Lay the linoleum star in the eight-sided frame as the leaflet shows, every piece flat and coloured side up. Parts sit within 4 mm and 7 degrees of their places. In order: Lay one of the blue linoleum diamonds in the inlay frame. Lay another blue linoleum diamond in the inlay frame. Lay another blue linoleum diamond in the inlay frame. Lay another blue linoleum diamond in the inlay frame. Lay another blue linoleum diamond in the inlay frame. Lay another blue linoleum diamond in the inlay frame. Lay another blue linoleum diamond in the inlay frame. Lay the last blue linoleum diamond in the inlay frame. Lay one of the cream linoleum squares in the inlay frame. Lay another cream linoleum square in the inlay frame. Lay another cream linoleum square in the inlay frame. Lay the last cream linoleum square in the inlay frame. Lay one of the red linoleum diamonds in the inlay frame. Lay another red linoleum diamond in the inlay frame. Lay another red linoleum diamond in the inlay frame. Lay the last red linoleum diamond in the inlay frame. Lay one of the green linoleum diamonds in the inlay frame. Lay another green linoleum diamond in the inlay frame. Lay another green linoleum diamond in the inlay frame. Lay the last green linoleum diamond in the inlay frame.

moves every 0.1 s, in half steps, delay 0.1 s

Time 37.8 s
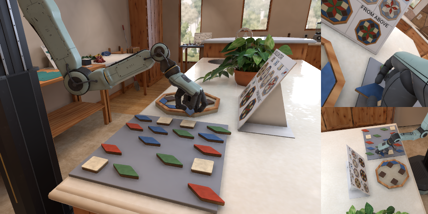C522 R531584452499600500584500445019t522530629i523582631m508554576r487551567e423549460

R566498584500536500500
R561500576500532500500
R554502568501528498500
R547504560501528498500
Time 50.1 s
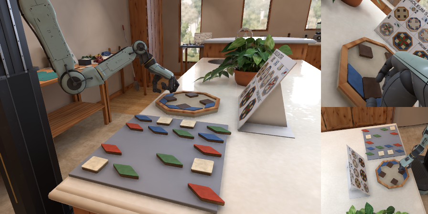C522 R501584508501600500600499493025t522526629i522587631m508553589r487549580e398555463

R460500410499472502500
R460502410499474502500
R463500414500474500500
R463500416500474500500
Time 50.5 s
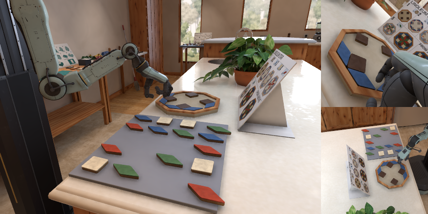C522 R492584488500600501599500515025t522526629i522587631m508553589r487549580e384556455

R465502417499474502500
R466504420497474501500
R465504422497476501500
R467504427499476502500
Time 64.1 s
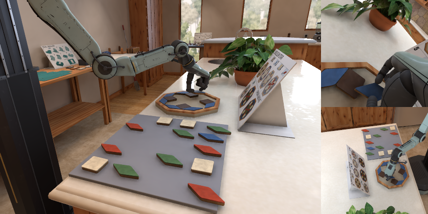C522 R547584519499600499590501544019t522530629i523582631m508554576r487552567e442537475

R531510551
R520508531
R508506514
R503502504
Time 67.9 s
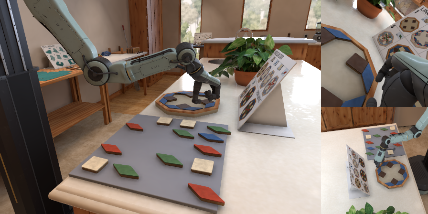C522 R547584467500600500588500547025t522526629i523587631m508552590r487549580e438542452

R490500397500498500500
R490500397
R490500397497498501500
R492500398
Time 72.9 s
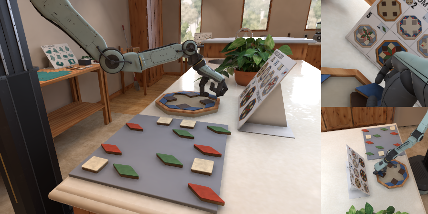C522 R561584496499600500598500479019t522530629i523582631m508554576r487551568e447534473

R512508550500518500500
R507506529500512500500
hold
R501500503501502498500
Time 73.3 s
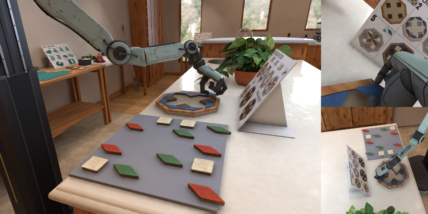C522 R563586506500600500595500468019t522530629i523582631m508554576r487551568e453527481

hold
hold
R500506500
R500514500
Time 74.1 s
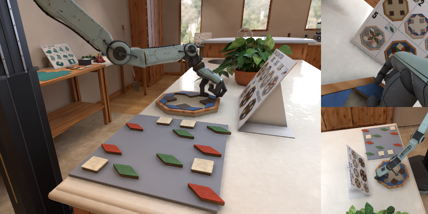C522 R563590506500600500595500467019t522530629i523582631m508554576r487551568e453527481

R501504498t500502500i500498500
Rt500499500i500501500r500499500
Rr500499500
Rt500498500i500502500
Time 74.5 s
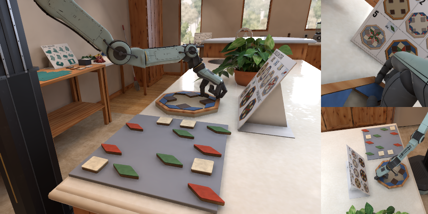C522 R563590506500600500595500467020t522529629i523582631m508554576r487550568e453527481

Ri500503500m500499504r500499504
Rt500499500i500502500m500500507r500499506
R498492499m500500507r500499506
R497484496t500499500i500501500m500500507r500499507
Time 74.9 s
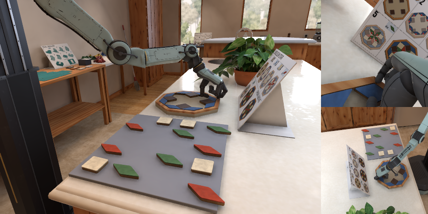C522 R563590506500600500595500467022t522528629i523585631m508553581r487549572e453527481

R495478484t499495500i499504500m500499506r500499506
R493476467t498492504i498508504m500499505
R487480445t497493505i498507505m500500503r500500502
R479486425t498496504r500500501
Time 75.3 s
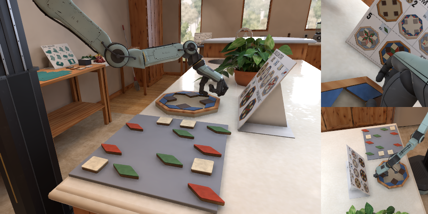C522 R562585501500600500595500467030t521522631i521590633m508552588r487548579e451529479

R475492411t500498502m500500501
R474496402
R473498399
R475500400
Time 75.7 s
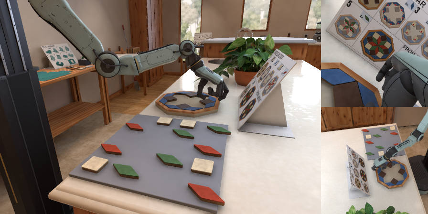C522 R556584478501600500595500467034t521519634i521593636m508552589r487548579e442539467

R475500400
R472500401
R472500401
R473500399
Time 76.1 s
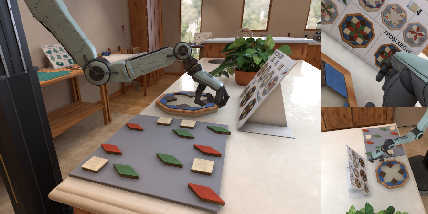C522 R550584456501600500595500468034t521519634i521593636m508552590r487548579e435543458

R475500400
R474502402
R474500402
R472500401
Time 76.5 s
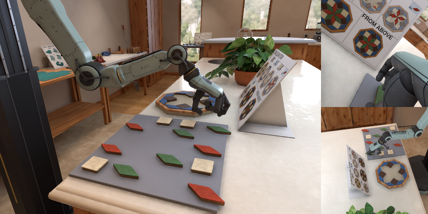C522 R545584436500600500595500468034t521519634i521593636m508552590r487548579e431545452

R473500399
R475500400
R475500400
R473500399
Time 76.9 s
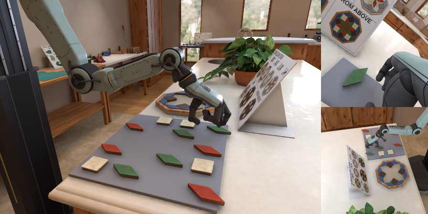C522 R539584414500600500595500468034t521519634i521593636m508552590r487548579e428546444

R472500401
R474500402
R475500400
R474504402
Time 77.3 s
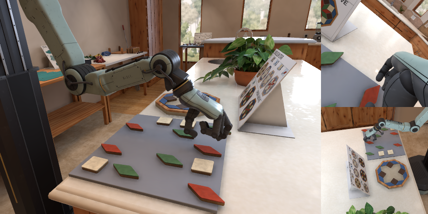C522 R533584391500600500595500468034t521519634i521593636m508552590r487548579e427545436

R476506414
R481508430
R486510454
R492508473
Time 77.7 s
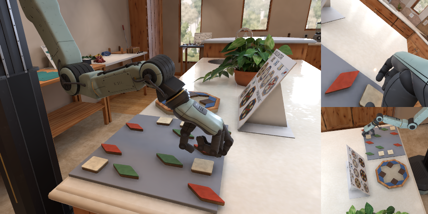C522 R528585373500600501595500468034t521519634i521593636m508552590r487548579e428543427

R497504489
R499500497
hold
hold
R501514503499502502500
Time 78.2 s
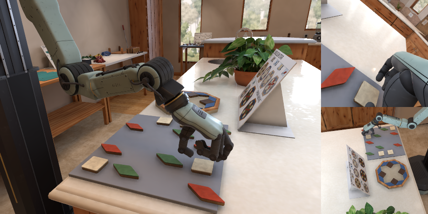C522 R527586371500600500595500467034t521519634i521593636m508552590r487548579e428542426

R500526504t501502497i501499497
R500526504t500503499i500497499m500500499
R499520502t500501498i500499498m500501500
R500516500
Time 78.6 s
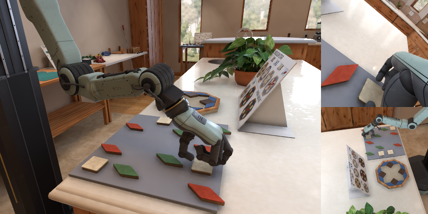C522 R527591372499600500594501467031t521521633i521591634m508552589r487548579e427543427

R500510500m500500501
R500504500
hold
hold
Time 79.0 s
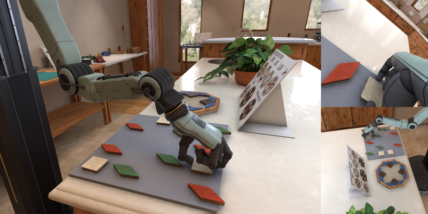C522 R527593372499600500594500467032t521521632i521592633m508553590r487548579e427543427

Rt501502497i501498497
Rt500502500i500498500m500500499
Rt500501498i500499498
R500502500t500500499i500500499
R500504500t501501498i500501500
R500504500t501504499
Rt500501501i500499500
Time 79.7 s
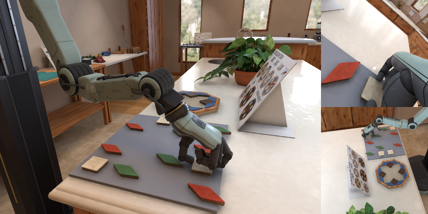C522 R527593372500600500594500467030t522523629i522591631m508553589r487548579e427543427

Rt500502500i501496498m500500499r500500499
R500500500t500502500i501495498m500500496r500500497
R500490500r500500496
R500478504t500503499m500500496
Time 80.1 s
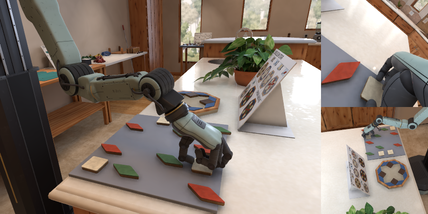C522 R527593372499600500594500467029t522523630i522590631m508553586r487548577e427543427

R502468517t500504499i501495499m500500496r500500497
R505466532t500505499i501494499m500500496r500500497
R509472555
R510478574m500500496r500501497
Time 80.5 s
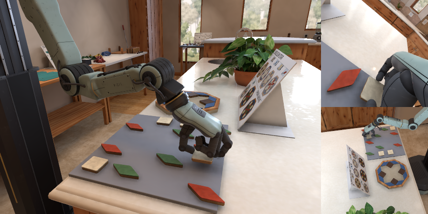C522 R528586377500600499594500467029t522523630i522590631m508553582r487548574e427543428

R511486588
R514492596t500506498m500500497r500501497
R515498599m500501497r500501497
R515500599
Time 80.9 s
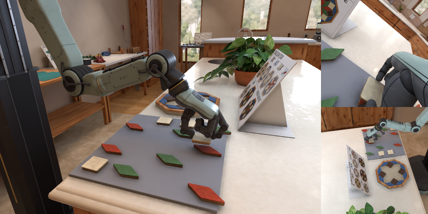C522 R531584397500600499594500467029t522523630i522590631m508553578r487550570e425546437

R514500601
R513500598r499502499
R513500598
R515498599
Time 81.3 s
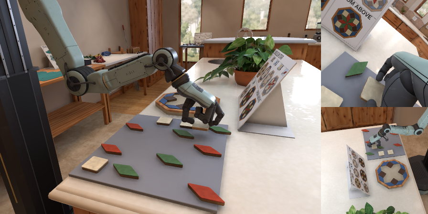C522 R534584422500600499594500466030t522523630i522590631m508554576r486552568e423549447

R512500600
R512502600
R515500599
R515500599
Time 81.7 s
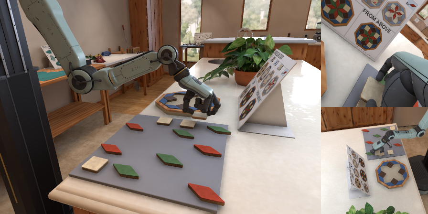C522 R537584444500600499594500466030t522523630i522590631m508554576r486552568e424549454

R513500598
R513500598
R515500599
R513504598
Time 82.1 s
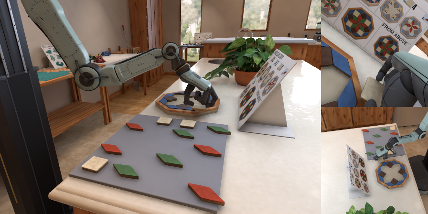C522 R539584463500600499594500466030t522523630i522590631m508554576r486552568e426548459

R512506586
R510508569
R506508547
R504506527
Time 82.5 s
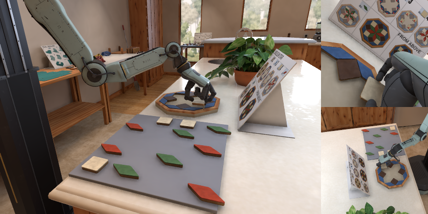C522 R542586482499600499594500466030t522523630i522590631m508554576r486552568e430545467

R501504512
hold
hold
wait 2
R500504500
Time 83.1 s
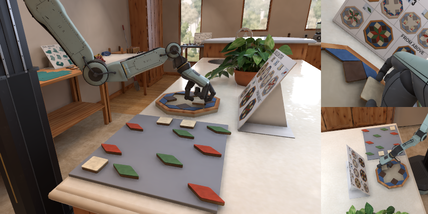C522 R542586483499600500594500467030t522523630i522590631m508554576r486552568e431545468

R501508498503502499500
R499510497
R498510499
R501510498
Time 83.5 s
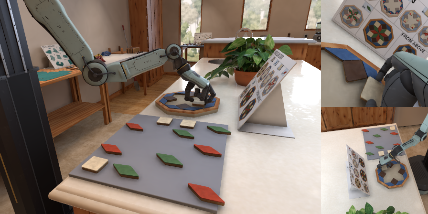C522 R542588483500600501594501466030t522523630i522590631m508554576r486552568e430545467

R502508496t500504499i500495498
R502504496t500501500i500498500
Rt500500501i500500501
R500492500t499499502i500501502
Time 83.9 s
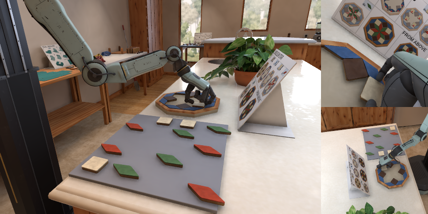C522 R542590483500600501594500466030t522523630i522590631m508554576r486552568e430545467

R499484497t500500501i500501500
R492482485t499498503i499502503m500499503r500499503
R487482470t499498503i499502503m500500507r501497507
R478482447500498500500i499502503m500500507r501497508
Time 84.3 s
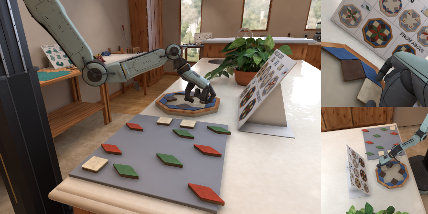C522 R542587481500600501594500466031t521522632i522591633m508553577r486552568e430546467

R471486427t499499501m500500507r500498507
R464492415t500499500m500499506r500499505
R461496408m500499505
R460500406r500500502
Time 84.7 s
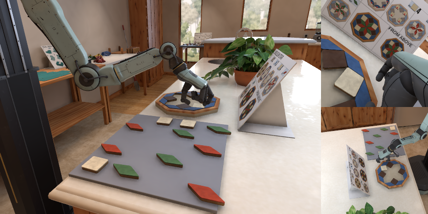C522 R535584464500600501594500467034t520520634i521593636m508552587r486548578e421550459

R462504407m500500502
R467508418
R473510433
R482508454497498501500
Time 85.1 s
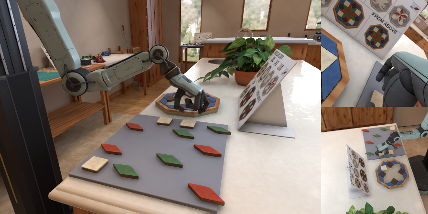C522 R527585446500600501594500467034t520519634i521593636m508552589r486548579e415552455

R487508473
R495504488
R499502497
hold
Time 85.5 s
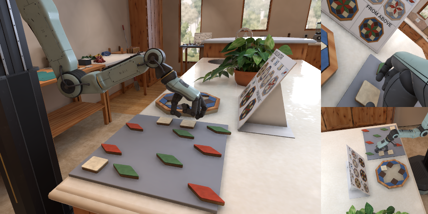C522 R524586439500600500595500468034t520519634i521593636m508552589r486548579e412553453

hold
R502512501500502500500
R502522501t501501498i501499498
R502524501t500503499i500497499m500500499
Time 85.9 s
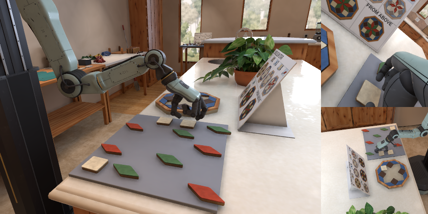C522 R525588439500600500594500467034t520519634i521593636m508552589r486548579e412553453

R500522500t500501498i500499498m500501500
R500516500t500500499m500500501
R500510500m500500501
R500506500
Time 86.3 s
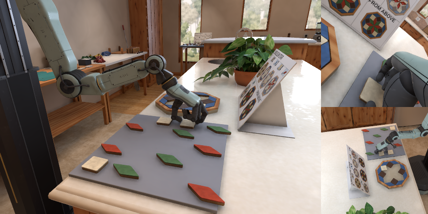C522 R525592439500600500594500467032t521521632i521591633m508553590r486548579e411553453

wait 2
Rt501502497i501498497
Rt500502500i500498500m500500499
Rt500501498i500499498
R500502500t500501500i500499500
R500504500t501504499i501496498m500500497r500500498
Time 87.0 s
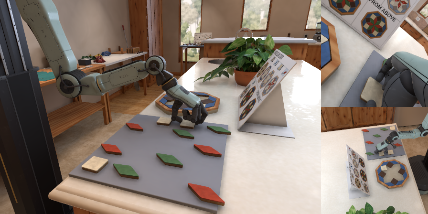C522 R525593439500600500594500467030t521522630i522590632m508552589r486548579e411553453

Rt501502499i500501500m500500501r500500501
Rt500501500i500499500m500500501r500500501
Rt500503499i500496499m500500499r500500499
R500500500t500503500m500500496r500500496
R500490500
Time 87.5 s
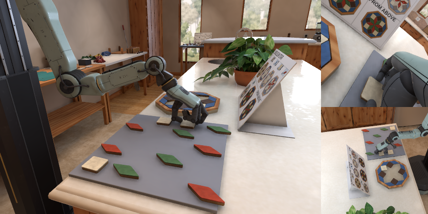C522 R525593439500600500594500467029t522523630i522590631m508553588r486548579e411553453

R501478503t500504499m500500496r500500496
R507468517t500505499i501495499m500500496r500500497
R512468532t500506499m500500496r500500497
R520472552m500500496r500501497
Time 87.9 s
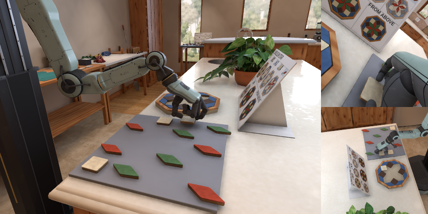C522 R526587443500600500594500467029t521523630i522589631m508553582r486548573e413552454

R528478570
R532486583m500500496r500501497
R536490592
R536496597m500501497r500501497
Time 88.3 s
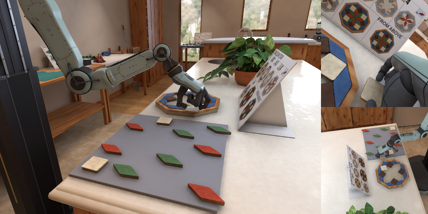C522 R533584461500600500594500467029t521523631i522590631m508553578r486550570e421550459

R536498597
R534500596
R535500594r500501499
R535500594
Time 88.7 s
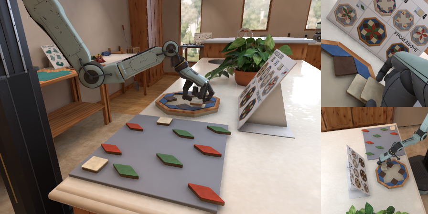C522 R541584482500600500594500467030t521523631i522590631m508554576r486551568e430545467

R537498595
R537500595
R534502593
R529506582
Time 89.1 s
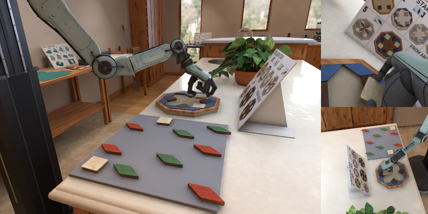C522 R549584503499600500594501467029t521523631i522590631m508554576r486551568e440538478

R526508566
R516508545
R509506525
R503504511
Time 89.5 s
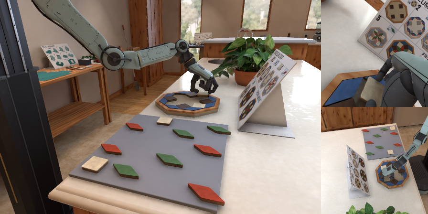C522 R553586514499600500594500467029t521523631i522590631m508554576r486551568e445533483

hold
hold
R501498498501500498500
hold
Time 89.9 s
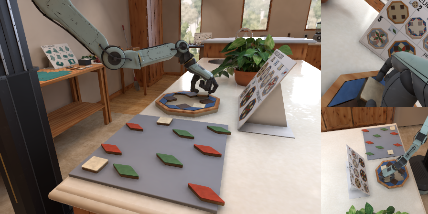C522 R553586515500600500594500467029t521523631i522590631m508554576r486551568e445532484

R501502498
R501508498
R501512498500502500500
R501512498
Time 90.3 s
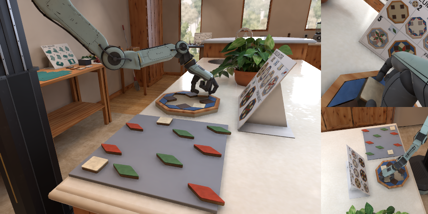C522 R553588514500600500594500466029t521523631i522590631m508554576r486551568e445532484

R502510501
R502508501
R502506501t500503499i500497499
R502502501t500501500i500499500
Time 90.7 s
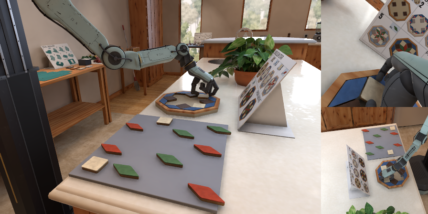C522 R554590515500600500594500466029t521523631i522590631m508554576r486551568e445532484

R500496500t500499501i500501501
R498488499t499499502i500501502
R493482492t500499501i500501501
R485480481t499498503i499502503m500499506r500498505
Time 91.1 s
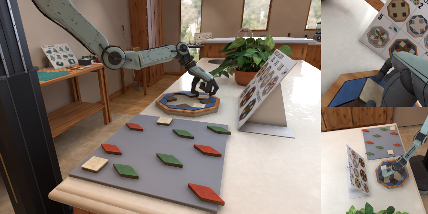C522 R554588514501600500594500466031t521522632i522591633m508554576r486551568e445532484

R471482461m500498509r500497508
R457484445500498500500t499498502i499502502m500498509r500497508
R445490429m500500507r500499507
R437494418m500501505
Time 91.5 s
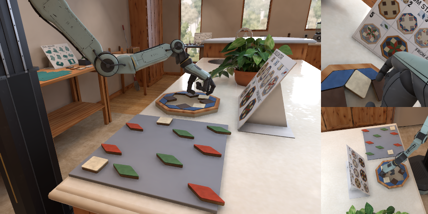C522 R545584503501600501594499467033t520520634i521593635m508551586r486548577e435541476

R433498414t501500500
R433500414499498502500r500500501
R433502414r500500501
R433502414
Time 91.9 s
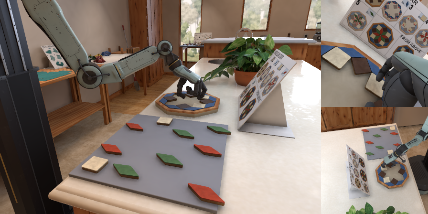C522 R532583486501600501595499468034t521520634i521593635m508552589r486548579e423548468

R431502413
R433502414
R433502414499498502500
R434504412
